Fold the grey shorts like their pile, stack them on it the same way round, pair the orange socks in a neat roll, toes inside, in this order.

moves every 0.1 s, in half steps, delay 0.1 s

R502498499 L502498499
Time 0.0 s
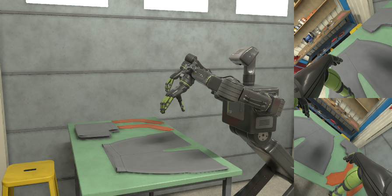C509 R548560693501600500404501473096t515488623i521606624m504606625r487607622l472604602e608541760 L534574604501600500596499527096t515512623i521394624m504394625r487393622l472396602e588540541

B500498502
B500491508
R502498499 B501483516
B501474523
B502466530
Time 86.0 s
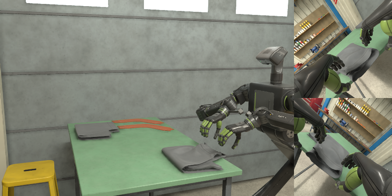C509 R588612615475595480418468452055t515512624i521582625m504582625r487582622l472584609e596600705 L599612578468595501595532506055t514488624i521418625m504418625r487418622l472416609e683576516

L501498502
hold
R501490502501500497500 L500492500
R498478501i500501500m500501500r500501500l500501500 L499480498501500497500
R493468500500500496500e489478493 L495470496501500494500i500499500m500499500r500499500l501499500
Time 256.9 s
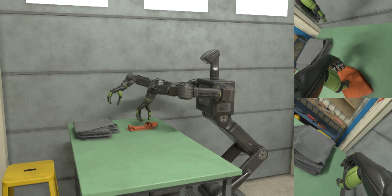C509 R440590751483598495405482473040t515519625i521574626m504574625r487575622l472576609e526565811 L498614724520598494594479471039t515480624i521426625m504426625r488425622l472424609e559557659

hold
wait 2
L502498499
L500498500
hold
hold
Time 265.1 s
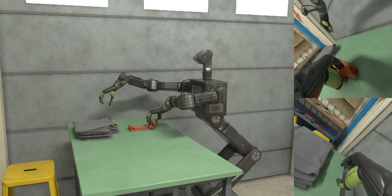C509 R426590747483598495405482473040t515519625i521574626m504574625r487575622l472576609e512565807 L511620721476597506594525477019t515468624i521435626m504433625r488438622l473437609e555567637

L490490499498480489500
L489492497498476489500
L487490498500476488500
L486492497499476487500
L485494495499476487500
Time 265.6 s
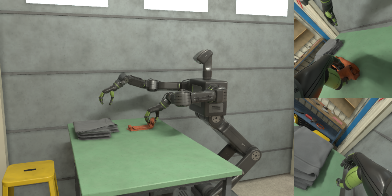C509 R426590747483598495405482473040t515519625i521574626m504574625r487575622l472576609e512565807 L508618721486599501599514497021t515469624i521435626m504433625r488438622l473437609e550564644

L485496495501476486500
L487496494502476485500
L489496493502476485500
L489496493503478486500
L489498490502480487500
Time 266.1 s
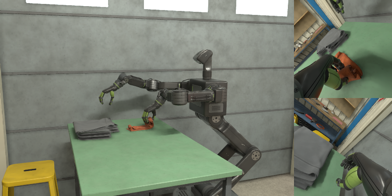C509 R426590747483598495405482473040t515519625i521574626m504574625r487575622l472576609e512565807 L504618719500600501598500519021t515469624i521435626m504433625r488438622l473437609e547564649

L491498489502482487500e495494510
L492498491503484489500
L493496493502488492500
L498498497
L502498499500498500500
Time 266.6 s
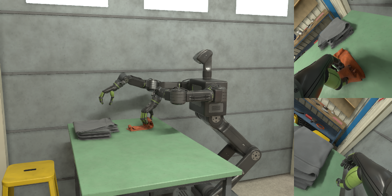C509 R426590747483598495405482473040t515519625i521574626m504574625r487575622l472576609e512565807 L502617717510599503594489533021t515469624i521435626m504433625r488438622l473437609e546563651

L502498499500498500500
hold
hold
hold
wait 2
L500498500502500496500i500499499l500499500
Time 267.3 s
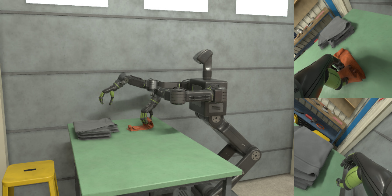C509 R426590747483598495405482473040t515519625i521574626m504574625r487575622l472576609e512565807 L502618717510599503593489534021t515469624i521435626m504433625r488438622l473437609e546563651

L499498498505500490500t500501501i500499500m500501500r500498500l500497500
L496498498505500485500t500503500r500495500l500495500
L493498497506500482500t500501500i500502500m500503500r500498500l500498500
L493498497507502481500t500493499m500501500r500503500l500503500
L492498495507500481500t501487497i500505498m500502499
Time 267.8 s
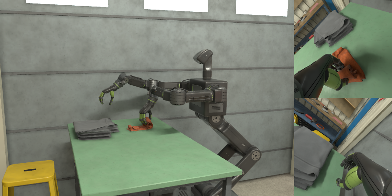C509 R426590747483598495405482473040t515519625i521574626m504574625r487575622l472576609e512565807 L500618717524597508591474532020t515470624i521435625m504435625r488436622l472434610e546564651

L490498495509500476500t501485496i500506498m500502499
L490500495510500470500t501491497
L487502494511500468500t501496499i500502500l500501500
L487502494512500467500t500498500
L488500496512500467500t500499500i500501500r500501500
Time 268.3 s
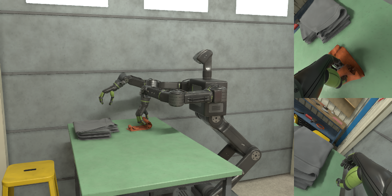C509 R426590747483598495405482473040t515519625i521574626m504574625r487575622l472576609e512565807 L498618716550585518580447529011t515463623i521437625m504436624r488439622l472437609e544567656

L488500496512500469500t500500501r500502500l500501500
L490502495511500472500t500501500
L490504495509500476500m500500501l500501500
L491504494507500477500
L492504495508500479500t500500501i500500501
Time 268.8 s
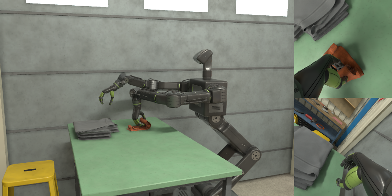C509 R426590747483598495405482473040t515519625i521574626m504574625r487575622l472576609e512565807 L495618715570567525563426522014t515466624i521437625m504436625r487440622l472439609e541570665

L493504497507500481500
L495502496505500485500l500501500
L498500497502500492500i500502500m500501500r500502500l500502500
L502498499t500498499m500502500r500503500l500502500
hold
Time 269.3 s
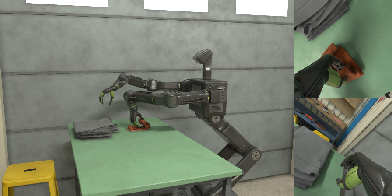C509 R426590747483598495405482473040t515519625i521574626m504574625r487575622l472576609e512565807 L493619715577557528554418519014t515466625i521437626m504437625r487442622l472440609e539571672

Ll500501500
hold
L502498499498502504500
L500496500497510511500
L496494500495512515500t500499500
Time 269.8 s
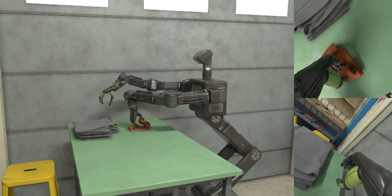C509 R426590747483598495405482473040t515519625i521574626m504574625r487575622l472576609e512565807 L493619715576560524557420518013t515466624i521437626m504437625r487443622l472441609e539570671

L492496498495506515500t500502500i500499500m500499500r500496500l500496500
L488496496497502514500t500507500i500496500m500495500r500492499l499490500
L485496495497500514500t500508500i500495500m500495500r500489499l500490500e501488497
L482496494496500517500r500493500l501493500e501488494
L482496494494500520500e504490488
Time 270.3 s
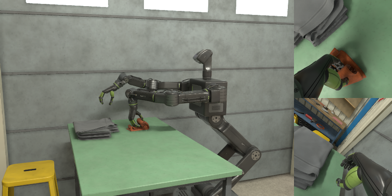C509 R426590747483598495405482473040t515519625i521574626m504574625r487575622l472576609e512564807 L489618714567571519568430520026t515474624i521433626m504433625r487432621l472431610e539568670

L485494495493500523500t500499500i500501500m500501500r500501500l501500500e504492483
L488492496493500528500r500501500l500501500e507488472
L493494497492500529500t500496499i500503499r500507500l500507500e509494469
L495492496492500529500t500492498i500505498m500502499r500507500
L497492499493500530500t500492498i500505499m500502499
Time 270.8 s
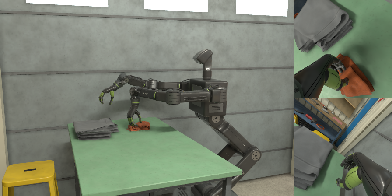C509 R426590747483598495405482473040t515519625i521574626m504574625r487575622l472576609e512565807 L484618713548587513583450524020t515470624i521436625m504434625r487438622l473436610e541565662

L500494500493500530500t501492498i500505499m500502499
L502494499493500528500t500504501i500497501m500500501
L502494499492500526500t499506502i500496501m500500501r500495500l500496500
L500494500492500526500i500497501r500496500e508488483
L502496499493500528500m500501500r500497500
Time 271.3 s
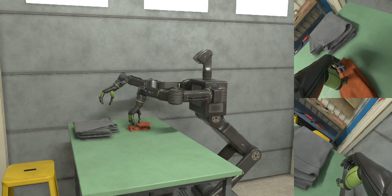C509 R426590747483598495405482473040t515519625i521574626m504574625r487575622l472576609e512565807 L483617713523597506593476527020t515470624i521436625m504435625r487436622l473434610e544563656

L503496501492500529500
L502496499492500529500
L500496500492500526500
L502496499492500526500
L502496499492500526500i500499500m500499500r500499500
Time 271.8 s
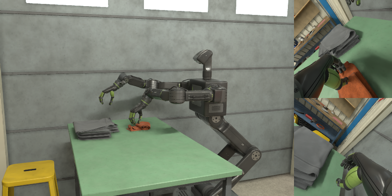C509 R426590747483598495405482473040t515519625i521574626m504574625r487575622l472576609e512565807 L482617713497600499596503528020t515471624i521436625m504436625r487435622l473433610e545563653

L502498499492500526500
L502500499492500526500t500501500r500499500l500499500e500500500
L502498499492500526500
L501496502495500522500
hold
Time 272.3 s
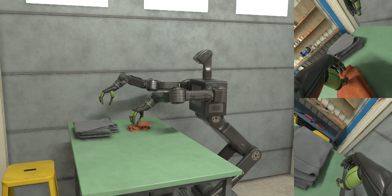C509 R426590747483598495405482473040t515519625i521574626m504574625r487575622l472576609e512565807 L480617712474596492593527527022t515472624i521435625m504435625r487434622l473432610e546563652

hold
hold
L504490500504494488500t500503500i500497500m500497500r500497500l500497500
L507480500509490476500t500506500i500494500m500494500r500494500l500494500
L507480503508494479500i500494500m500494500r500494500l500494500
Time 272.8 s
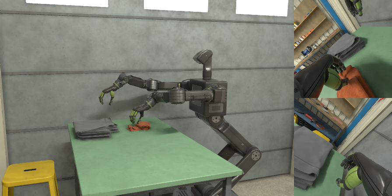C509 R426590747483598495405482473040t515519625i521574626m504574625r487575622l472576609e512565807 L481615713482598494593519531028t515475624i521432625m504432625r487431622l473429610e545562653

L508488505503498486500t500505500i500496500m500495500r500496500l500496500
L508492505504500491500t500505500i500496500m500495500r500496500l500496500
L508492505504500491500t501505500i500495500m500496500r500495500l500495500
L509494504t501505500i500495500m500495500r500495500l500495500
L511494503501500497500t500505500i500495500m500496500r500495500l500495500
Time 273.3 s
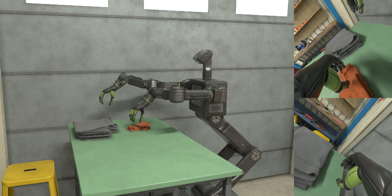C509 R426590747483598495405482473040t515519625i521574626m504574625r487575622l472576609e512565807 L483613714492600497594509532043t515482624i521424626m504424625r487423622l472421610e545561654

L512496504t500505500i500496500m500496500r500496500l500496500
L511496503t500505500i500496500m500496500r500495500l500496500
L512496504502500499500t500504500i500496500m500495500r500496500l500496500
L511496503501500497500t500504500i500495500m500495500r500495500l500496500
L511498503t500504500i500495500m500496500r500496500
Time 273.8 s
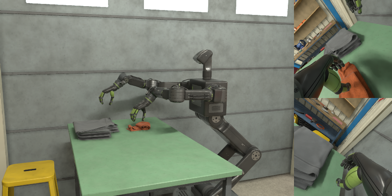C509 R426590747483598495405482473040t515519625i521574626m504574625r487575622l472576609e512565807 L486613715493600498594507532057t515489624i521417626m504417625r487416622l472414610e545561654

L510498505502500499500t500505500i500495500m500496500r500495500l500497499
L512500504502500499500t500505500i500496500m500496500r500496500l501498500e499494503
L512500504501500497500t500505500i500496500m500495500r500495500l500495498
L512498504t500504500i500496500m500496500l500495499
L512498504t500505500i500495500m500495500r500495500l500495498
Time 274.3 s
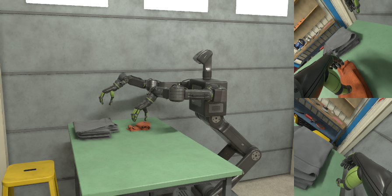C509 R426590747483598495405482473040t515519625i521574626m504574625r487575622l472576609e512565807 L488613717495600498595505532071t515496624i521410626m504410625r487409622l472408608e545560654

L512498504l500496499
L512498504501500497500t500505500i500495500m500495500r500495500l500496499
L513500502t500504500l500497499
L513502502t500505500i500495500m500495500r500495500l500497498
L514502503m500496500
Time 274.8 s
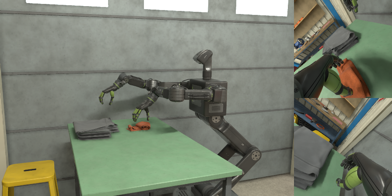C509 R426590747483598495405482473040t515519625i521574626m504574625r487575622l472576609e512565807 L491613718496600499595504532086t515504624i521402626m504403626r487402622l472403606e545560654

L514502503t500505500i500496500m500495500r500495500l500495498
L514502503i500497500m500496500
L514502503t500504499i500497499m500496500r500496500l499494497
L514502503
L513504502499500503500t501503499i500496499m500496500r500496500l499496498
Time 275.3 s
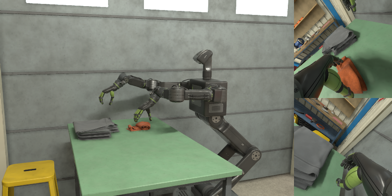C509 R426590747483598495405482473040t515519625i521574626m504574625r487575622l472576609e512565807 L494614719496600499595504532096t515510624i521400626m504397626r487396622l472398604e545561654

L511504503499500506500
L511504503499500506500
Lt500501500
hold
hold
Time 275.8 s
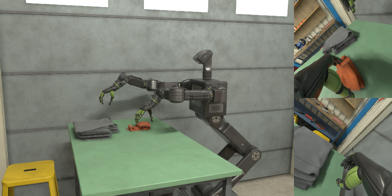C509 R426590747483598495405482473040t515519625i521574626m504574625r487575622l472576609e512565807 L496615719493600498594507532096t515512623i521396625m504394626r487393622l472396602e545561654

L507502500498500508500
L511506503493500516500
L514506503493500519500
L514506503493500519500
L511508503494500518500
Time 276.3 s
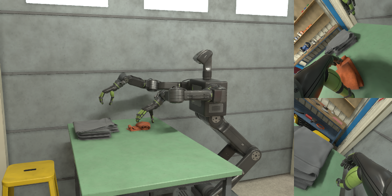C509 R426590747483598495405482473040t515519625i521574626m504574625r487575622l472576609e512565807 L498617720480598493593521531096t515512623i521396625m504394626r487393622l472396602e544563656

L509510504495500519500e495504510
L508510502495500519500e494506518
L504510500493500516500e495506510
L492510495498500504500e499506506
L479506492503500493500t500499500i500501500r501502500l500501501
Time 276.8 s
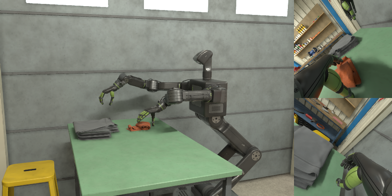C509 R426589747483598494405482473040t515519625i521574626m504574625r487575622l472576609e512565807 L497620720467594489589535530096t515512623i521396625m504394626r487393622l472396602e543564659

L480510491503500486500t500495502i500503501m500502500
L486504492505500485500t500497501i500501500m500504499r500504500l500502501
L491506494505500485500m500504500
L492504495504500488500t500497500i500500499m500504500r500504500l500501501
L495502496505500492500t500493501i500498499m500501500r500504500l501503502
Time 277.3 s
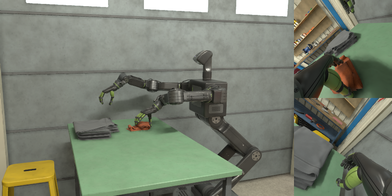C509 R426590747483598495405482473040t515519625i521574626m504574625r487575622l472576609e512565806 L493623719480598493593521531093t515508624i521402627m504398625r487398622l472398604e544565656

L498502497502500496500t500484503i500502501m500503501r500504500
L499500498t500472502i500509502m500507501r500503500l500504502
L497498499t501465499i499514502m500510500l500502501
L497498499500500500500t501471497i499514502m500508500r500501500
L499500498t501479494i500513498m500511499r500504500l500503501
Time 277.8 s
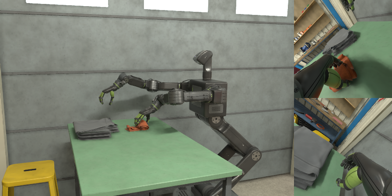C509 R426590747483598495405482473040t515519625i521574626m504574625r487575622l472576609e512565806 L492623718482598494593519532042t516470625i520418629m504408626r488402622l472403606e544565656

L501500497t501485492i500517494m500518498r500516500l500514503
L501498497t500495496i500509496m500514498r500517500l500516503
L499498498499500503500t499508501i500500498m500504500l500508502
Lt499517504i501496500m500500501r500506499l500505500
L500498500499500503500t499530504i501486500m500490501r500494500l500494500
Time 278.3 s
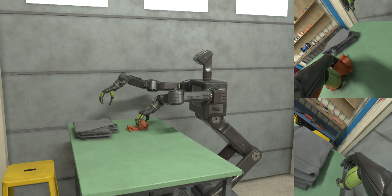C509 R426590747483598495405482473040t515519625i521574626m504574625r487575622l472576609e512565806 L492623718481598493593520532028t516468622i521427625m504423625r488421622l472418610e544565656

L501498497499500503500t499518502i500494500m500498500r500500499l500501500
L501498497499500503500t499513500i500493500m500495500r500496500l500497499
L502496499499500503500t500502500i500500501m500501500r500501500l500500499
L502496499498500504500i500500501l500499500
L502496499499500506500t500497500i500504500m500504500r500504500l500504500
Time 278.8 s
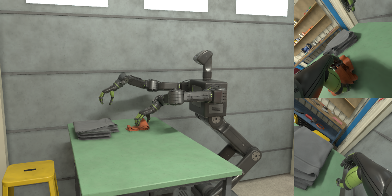C509 R426590747483598495405482473040t515519625i521574626m504574625r487575622l472576609e512565806 L491623718478597492592523531055t515488625i521418626m504418625r488418622l472415609e544565656

Lt500490499m500502500r500505500l500505500
L502498499499500503500t501479497i500509499m500504499l500505500
L502496499498500504500t502468492i500515497m500508498r500504500l500504500
L502496499499500506500t503470491i500517496m500511498r500505500l500505500
Lt501484495i500512498m500509499r500508500l500507500
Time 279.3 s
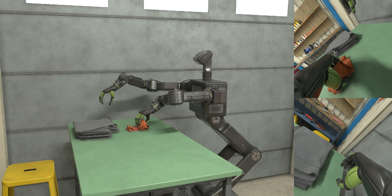C509 R426590747483598495405482473040t515519625i521574626m504574625r487575622l472576609e512565806 L491623718475596491591527531014t516459619i521432624m504428624r488424622l472423609e544565656

L502498499499500503500t500498500i500506499m500506500r500509500l500508500
L502496499499500503500t500502502i499504500r500507500l501507500
Lt500504502m500502501r500506500l501505500
Lt499504502i500502501
Lt499503501i500501500r500503500l500502500
